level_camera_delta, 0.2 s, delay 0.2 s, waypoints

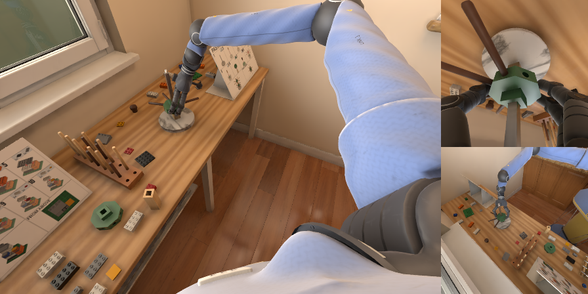R -225 585 768, -46 89 -6, 13 0 -99, 88, tips 0 -57 177, 15 54 178, -15 53 178. Base. Camera 688, 0 76 65, 100 0 0

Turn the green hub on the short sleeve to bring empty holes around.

R499501500500489500486t500524497i500481498m500480498 B500500500
